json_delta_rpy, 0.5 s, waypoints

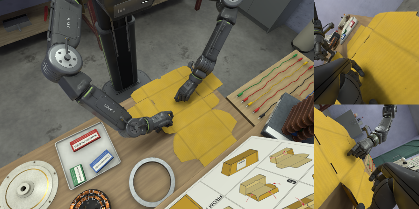R 570 -128 58, 31 39 -87, -15 92 36, 33, tips 13 8 91, 12 71 93, 5 37 62, -8 34 56, -18 33 50. L 488 46 3, 17 0 -98, -2 100 0, 34, tips 13 -7 92, 13 -71 93, 5 -37 63, -8 -33 55, -18 -33 50. Base. Camera 762 -368 778, -36 32 -88, 57 82 6

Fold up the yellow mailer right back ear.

{"right": {"position": {"x": 0.8, "y": -18.2, "z": -14.6}, "rotation": {"roll": 0.6, "pitch": 0.2, "yaw": 0.3}, "grip": 0.39, "thumb": {"thumb_x": 1.0, "thumb_y": 0.7, "thumb_z": 1.1}, "index": {"index_x": 0.0, "index_y": 0.5, "index_z": 0.1}, "middle": {"middle_x": 0.0, "middle_y": 0.0, "middle_z": -0.1}, "ring": {"ring_x": -0.1, "ring_y": 0.1, "ring_z": 0.1}, "little": {"little_x": 0.2, "little_y": 0.0, "little_z": -0.1}}, "left": {"position": {"x": -1.2, "y": 0.9, "z": -13.7}, "rotation": {"roll": 0.1, "pitch": 0.3, "yaw": -0.1}, "grip": 0.49, "thumb": {"thumb_x": 2.9, "thumb_y": 1.5, "thumb_z": 2.7}, "index": {"index_x": -0.9, "index_y": -10.9, "index_z": 3.0}, "middle": {"middle_x": -0.5, "middle_y": 0.0, "middle_z": -0.6}, "ring": {"ring_x": -0.1, "ring_y": -0.3, "ring_z": 0.4}, "little": {"little_x": 0.5, "little_y": -0.2, "little_z": -0.6}}, "base": {"forward": 0.0, "left": 0.1, "turn_left": 0.0}}
